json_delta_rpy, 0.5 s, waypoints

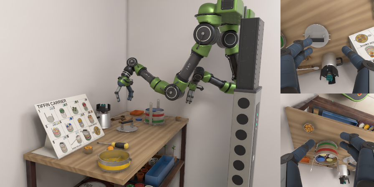R 325 -159 1011, 25 7 -97, -48 87 -6, 56, tips 0 -37 145, 12 36 146, -12 36 147. L 591 293 1056, -1 -1 -100, 34 94 -2, 65, tips 0 42 146, 12 -41 147, -12 -40 147. Base. Camera -362 1575 1342, 54 -83 -15, -84 -54 2

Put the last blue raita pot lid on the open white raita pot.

{"right": {"position": {"x": -0.6, "y": -0.6, "z": 0.1}, "rotation": {"roll": 0.0, "pitch": -0.1, "yaw": 0.0}, "thumb": {"thumb_x": 0.0, "thumb_y": -0.3, "thumb_z": 0.0}, "index": {"index_x": 0.0, "index_y": 0.4, "index_z": 0.7}, "middle": {"middle_x": 0.0, "middle_y": 0.9, "middle_z": 0.0}}, "left": {"position": {"x": -0.5, "y": -0.2, "z": 0.3}, "thumb": {"thumb_x": 0.0, "thumb_y": 0.4, "thumb_z": 0.0}, "index": {"index_x": 0.0, "index_y": -0.4, "index_z": 0.0}, "middle": {"middle_x": 0.0, "middle_y": -0.4, "middle_z": 0.0}}, "base": {"forward": 14.8, "left": 1.4, "turn_left": 8.4}}
